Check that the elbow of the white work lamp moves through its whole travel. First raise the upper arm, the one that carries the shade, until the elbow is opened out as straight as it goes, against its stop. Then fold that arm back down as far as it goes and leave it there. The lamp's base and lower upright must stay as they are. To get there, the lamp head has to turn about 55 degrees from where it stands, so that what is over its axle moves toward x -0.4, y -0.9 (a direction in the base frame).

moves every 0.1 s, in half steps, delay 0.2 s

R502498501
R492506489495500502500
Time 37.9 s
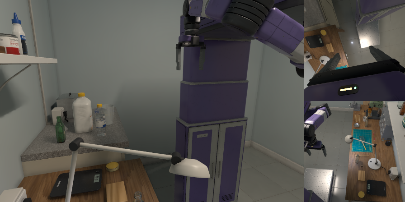C513 R544507460500600500596500529110e565465381

R475518470487500505500
R458530449479500507500
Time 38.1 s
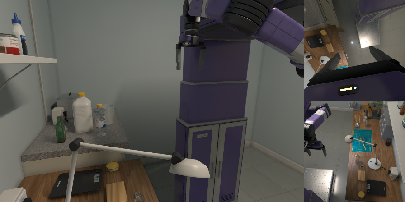C513 R544508460500600500596500529110e565465381

R445538434471500510500
R440542427465502512500
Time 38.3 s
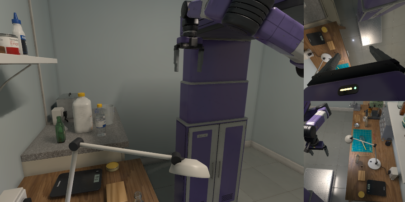C513 R540510455498600493596504529110e565465381

R442544428464502514500
R443542428464500514500
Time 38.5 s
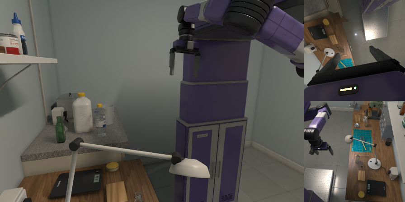C513 R533515447494598481595511528110e565465381

R444540427465500512500
R446540427465500512500
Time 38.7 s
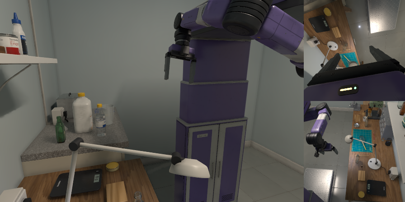C513 R527520439489594468595519525110e565465382

R449538431464502514500e497502512
R451536432466502515500e495502515
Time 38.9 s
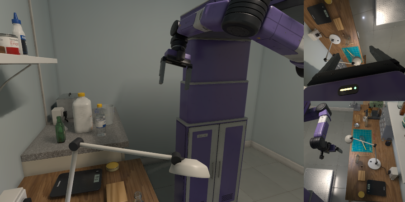C513 R520525431486589456594526522110e565465382

R451536432466500515500e494504517
R452536433464500514500e492508521
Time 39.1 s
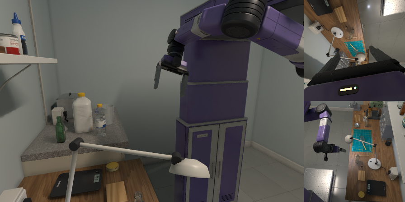C513 R515530423481581445592534518110e564466384

R454534434465502512500
R455534436467500513500
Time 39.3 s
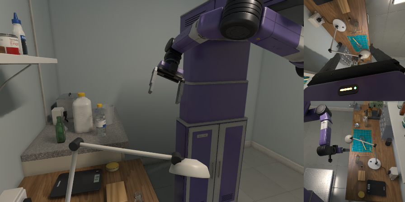C513 R509534415478572434590540513110e563466385

R455534436466500515500
R454532438465500512500
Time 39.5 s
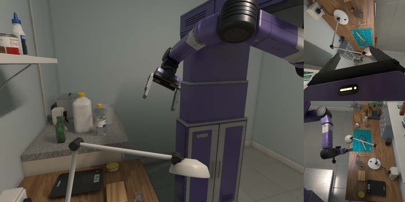C513 R504538407475562426589546507110e562468388

R456530439465500512500
R458532440465502512500
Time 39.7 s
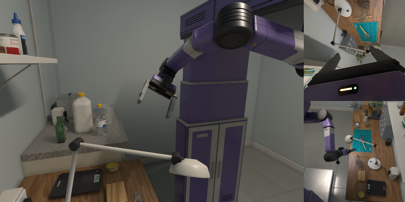C513 R499542400472550418586551501110e560472390

R456532439465502512500
R456530439465500512500
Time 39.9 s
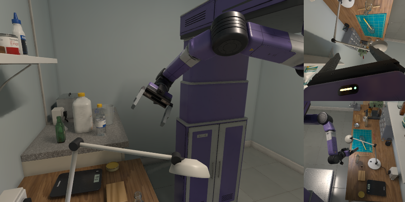C513 R493546393470537412584554495110e559477392

R457528442465500512500e488582521
R462526450470500512500
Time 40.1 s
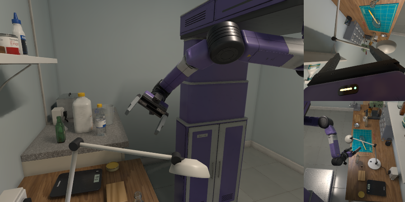C513 R488549386469524408582556487110e557484395

R470522461476500508500
R479512474484502506500
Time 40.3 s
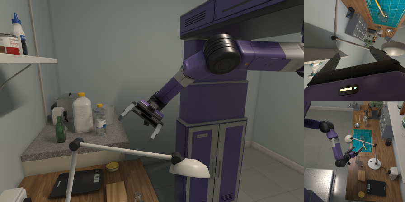C513 R484553379469511405579557480110e556492397

R489506486490502502500
R495502493495502502500
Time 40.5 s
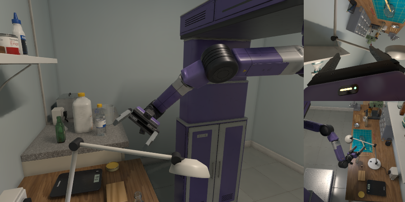C513 R480555375469502405578558476110e555500400

R498502499
hold
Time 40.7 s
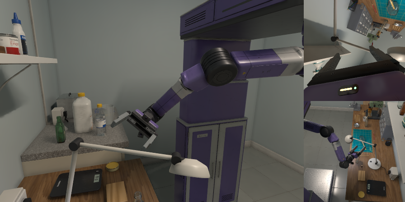C513 R479555374469499405577557474110e555503400

R502498501500500500500
hold
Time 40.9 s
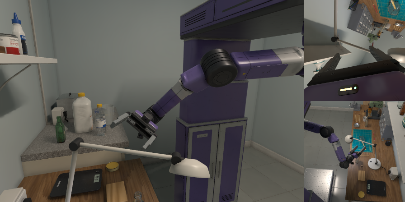C513 R479556374468498405577558473110e556503401

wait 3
R504494502
hold
hold
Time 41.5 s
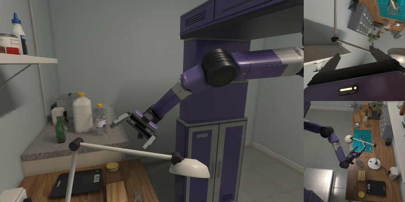C513 R479556374468498405577558473110e556503401

R502498496
R493498468497498496500
